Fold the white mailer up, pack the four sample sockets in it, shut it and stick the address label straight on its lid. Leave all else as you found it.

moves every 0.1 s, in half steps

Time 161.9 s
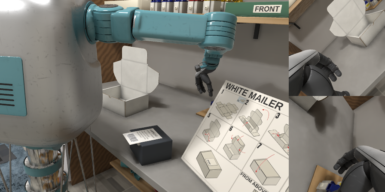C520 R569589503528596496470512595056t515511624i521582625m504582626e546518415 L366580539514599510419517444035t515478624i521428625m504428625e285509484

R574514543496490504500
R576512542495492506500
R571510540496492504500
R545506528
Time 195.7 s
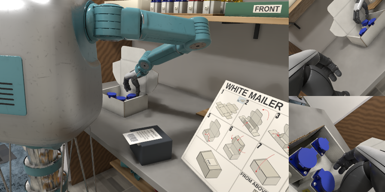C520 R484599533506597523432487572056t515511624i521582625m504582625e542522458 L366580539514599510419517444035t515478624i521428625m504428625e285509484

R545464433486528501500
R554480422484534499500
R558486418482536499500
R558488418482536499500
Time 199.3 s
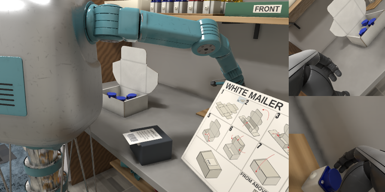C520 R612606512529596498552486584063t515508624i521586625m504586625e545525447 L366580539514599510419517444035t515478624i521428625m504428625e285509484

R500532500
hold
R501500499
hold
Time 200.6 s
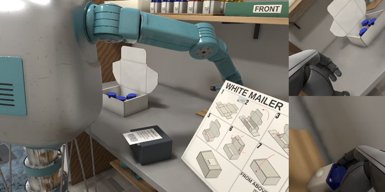C520 R612610512530595498552486584050t515513624i521577626m504578625e544528449 L366580539514599510419517444035t515478624i521428625m504428625e285509484

Rt502529494i499485497m501492498
Rt502529494i499483496m500491498
Rt502530493i500481496m500489498
hold
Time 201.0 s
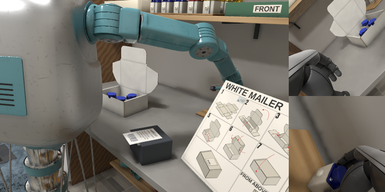C520 R612610512530595497552486584047t515516624i521577625m504578625e544528449 L366580539514599510419517444035t515478624i521428625m504428625e285509484

hold
Ri499481496
R500486500
R500458500
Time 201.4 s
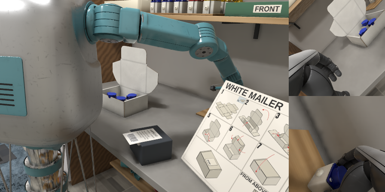C520 R612610512530596497552486584047t515516624i521577625m504578625e545527448 L367580539514599510419517444035t515478624i521428625m504428625e285509484

R500426500501500501500
R499402501
R477404498499494501500
R443426494497486503500
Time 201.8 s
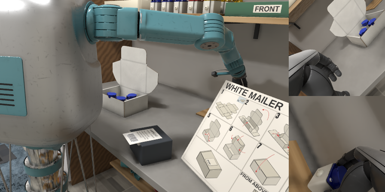C520 R610592512529596498551486585047t515516624i521576625m504578625e547519438 L367580539514599510419517444035t515478624i521428625m504428625e285509484

R413456489495480506500
R395480488493478507500
R386496488493476507500
R383500489495474509500
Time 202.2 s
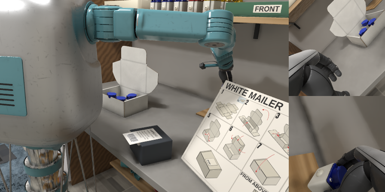C520 R590586509526597498538491592047t515516624i521576625m504578625e547517423 L367580539514599510419517444035t515478624i521428625m504428625e285509484

R383502486495474509500
R383500486493474507500
R383500489493474507500
R383500489493474510500
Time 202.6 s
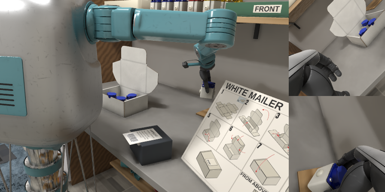C520 R566586507522598499521496598047t515516624i521576625m504578625e546516415 L367580539514599510419517444035t515478624i521428625m504428625e285509484

R383502486493474510500
R383502486492474509500e495504490
R383502489493474507500e497504497
R383502489493474507500e499502504
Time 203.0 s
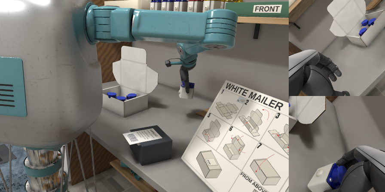C520 R542586504517598498503501600047t515516624i521576625m504578625e545517412 L366580539514599510419517444035t515478624i521428625m504428625e285510484

R383500489493474510500e502500513
R383500489493474510500e504502520
R385500493495474509500
R387500503496472504500
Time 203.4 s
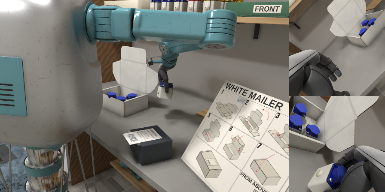C520 R518585502512599497484505599047t515516624i521576625m504578625e546517416 L366580539514599510419517444035t515478624i521428625m504428625e285510484

R394500525500470503500
R405502551506470503500
R416504572510472501500e502498610
R423504584514472499500e491498617
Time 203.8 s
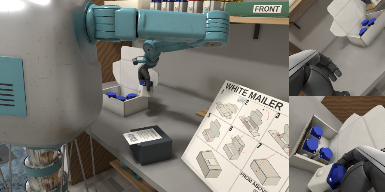C520 R498586511512599502464502593047t515516624i521576625m504578625e548517435 L367580539514599510419517444035t515478624i521428625m504428625e285510484

R429502590515470498500t503530493e484500610
R431504588514470499500e475512602
R431504588515472498500e469512596
R431504588515472498500e463510594
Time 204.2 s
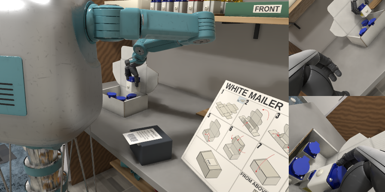C520 R483587530511598515445494583047t516515624i521576625m504577625e543518457 L367580539514599510419517444035t515478624i521428625m504428625e285509484

R429504590515472498500e459506590
R431504591517472499500e453506584
R447502571514478499500
R473502535
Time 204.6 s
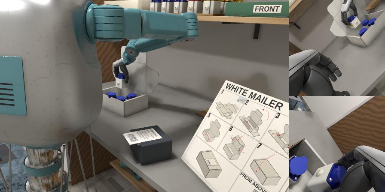C520 R469588548509596527430487570047t516515624i521576625m504577625e534519475 L366580539514599510419517444035t515478624i521428625m504428625e285509484

R495500509503496500500
hold
hold
R503528500
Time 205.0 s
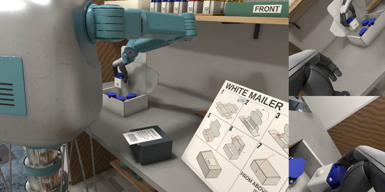C520 R468588549509596528429486569047t516515624i521576625m504577625e533519475 L367580539514599510419517444035t515478624i521428625m504428625e285509484

R504556498500502500500
R504570498
R503568500
R501566499
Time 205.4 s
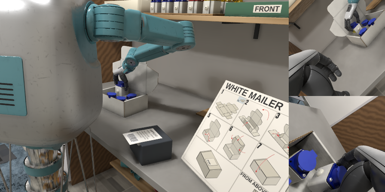C520 R469601549509596528429486570047t516515624i521576625m504577625e532528476 L367580539514599510419517444035t515478624i521428625m504428625e285509484

R500560500
R500546500
R500532500
R499516499
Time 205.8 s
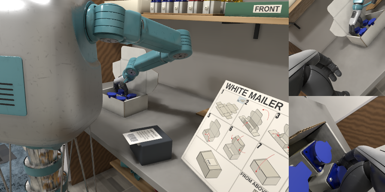C520 R469611549509596528429486570047t516515624i521576625m504577625e530535476 L367580539514599510419517444035t515478624i521428625m504428625e285509484

hold
R500500500
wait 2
Rt501515498i500491499m500495499
Rt501500500i500499500m500499500
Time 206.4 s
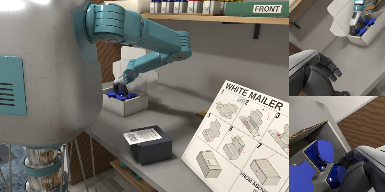C520 R469612549509596528429486570047t516515624i521577625m504577625e529536476 L366580539514599510419517444035t515478624i521428625m504428625e285509484

Rt500499500i500501500m500501500
Rt500499500i500502500m500502500
Rt500499500i500502500m500503500
Rt500498500i500503500m500503500
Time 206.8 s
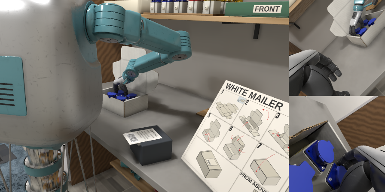C520 R469612549509596528429486570052t516512625i521579625m504580625e529536476 L366580539514599510419517444035t515478624i521428625m504428625e285509484

Rt499497500i500504500m500504500
Ri500503500m500502500
Rt499499500
Rt499500500
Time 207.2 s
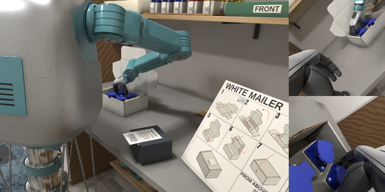C520 R469611549509596528429486570058t515510625i522582625m504583625e529536476 L366580539514599510419517444035t515478624i521428625m504428625e285509484

R500486500t500501500
R500458500t500501500
R501436499e516452501
R501430493
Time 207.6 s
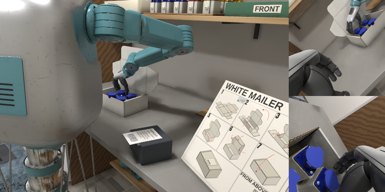C520 R469602549509596528429486570057t515511625i522582625m504583625e531531476 L366580539514599510419517444035t515478624i521428625m504428625e285509484

R502444477494500500500
R503468452487500499500
R504488433484500499500
R505498426484500499500
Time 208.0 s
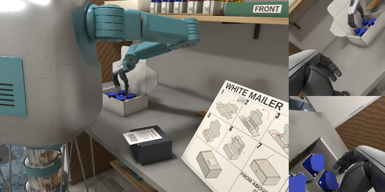C520 R469596538509597520429492570057t515511625i521582625m504583625e535524472 L366580539514599510419517444035t515478624i521428625m504428625e285510484

R505502423483498498500
R505502423482498499500
R504500442486500501500e512486478
R501500472493500499500
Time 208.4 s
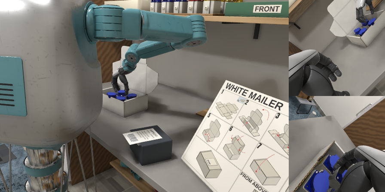C520 R471596524509599510429499571057t515511625i521582625m504583625e539521465 L367580539514598510419517444035t515478624i521428625m504428625e285509484

hold
hold
R500500500
R501504499t500497500i500503500m500503500
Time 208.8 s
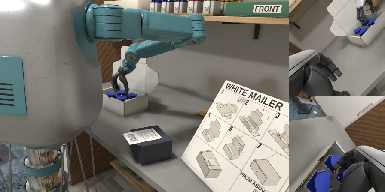C520 R470596524510599510429500570057t515511625i521583625m504583625e539521466 L366580539514599510419517444035t515478624i521428625m504428625e285509484

R499522499
R496540499500498500500m500502500
R497544500
R499538499
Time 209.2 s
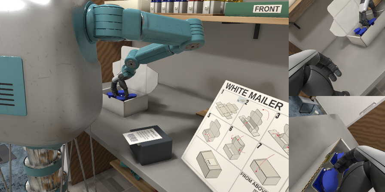C520 R470604523510599510428500570062t515508625i522585625m504585625e538525466 L366580539514599510419517444035t515478624i521428625m504428625e285509484

R500522500
R500508500
hold
hold
Rt500503500i500497500m500497500
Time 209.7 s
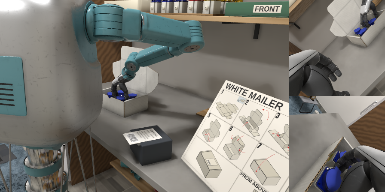C520 R470606523510599510428500570062t515508625i522585625m504585625e538526467 L366580539514599510419517444035t515478624i521428625m504428625e285509484

Rt500505500i500495500m500495500
Rm500495500
Rt500504500i500495500m500495500
Rt500499500i499500500m500499500
Rt500505500i499497500m500499500
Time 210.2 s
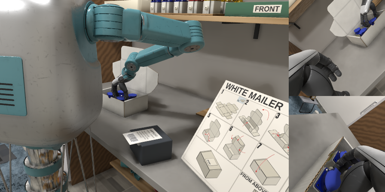C520 R470606523510599510428500570055t515511625i521581625m504581626e538526467 L366580539514599510419517444035t515478624i521428625m504428625e285509484

Rt500511499i500495499m500498499
Rt501514498i500492499m500496499
hold
Rt500512498i500490499m500493499
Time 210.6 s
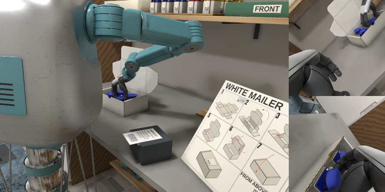C520 R470606523510599510428500570051t515515624i521580625m504581625e538526467 L366580539514599510419517444035t515478624i521428625m504428625e285509484

Rt500512499
hold
hold
R501498501
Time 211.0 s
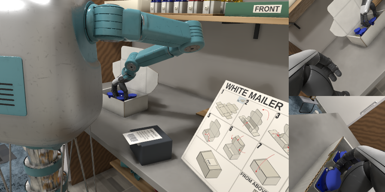C520 R470606523510599510428500570051t515514624i521579625m504580625e538526467 L366580539514599510419517444035t515478624i521428625m504428625e285509484

R504498504
R506498505
R506498505
hold
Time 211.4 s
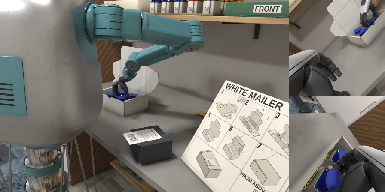C520 R471605524510599510428500570051t515514624i522579625m504580625e538526467 L367580539514599510419517444035t515478624i521428625m504428625e285509484

R501500501
hold
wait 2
Rt500507500i500496500m500497500
R501500499t501500500i500499500m500499500
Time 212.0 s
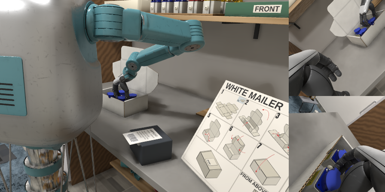C520 R471606524510599510428500570051t515514624i522580625m504580625e538526467 L366580539514599510419517444035t515478624i521428625m504428625e285509484

R503500497t500499500i500501500m500501500
Rt500499500i500502500m500502500
Rt500499500i500502500m500503500
R500494500t500498500i500503500m500503500
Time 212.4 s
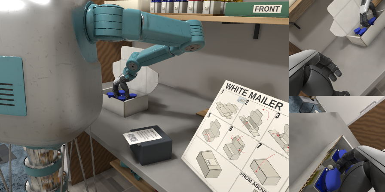C520 R472606524510599510428500570056t515511624i522582625m504582626e538526466 L367580539514599510419517444035t515478624i521428625m504428625e285509484

R500474500t500494500i500505500m500505500
R501452499t500495500
R501440499499500501500
R500434497500500503500t500499500e509462487
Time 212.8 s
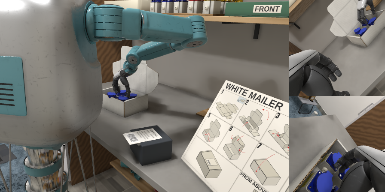C520 R472597524510599510428500570066t515506624i522586625m504587625e540521465 L366580539514599510419517444035t515478624i521428625m504428625e285509484

R498428493502502507500e512462478
R501422490502504510500e515464468
R502420486502504513500i499501500e518468459
R501426487502504513500
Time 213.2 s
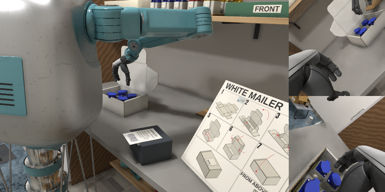C520 R472581522503599512430494571066t515506624i521587625m504587625e543514458 L366580539514599510419517444035t515478624i521428625m504428625e285509484

R500452492
hold
hold
hold
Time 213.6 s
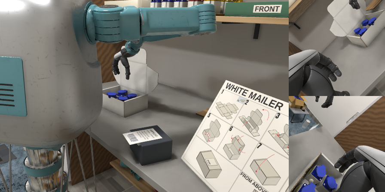C520 R471575521500599512431492572067t515506624i521587625m504587625e544512455 L366580539514599510419517444035t515478624i521428625m504428625e285510484

hold
B500501499
B500503493
B500508481
B501513467
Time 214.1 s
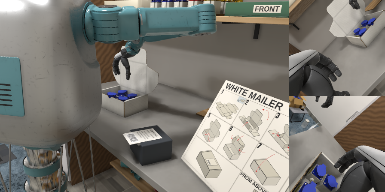C520 R472575520501599512433492573067t515506624i521587625m504587625e543512452 L368580540514599509417517446035t515478624i521428625m504428625e285510487

B501518455
B502523445
B502526436
B502528430
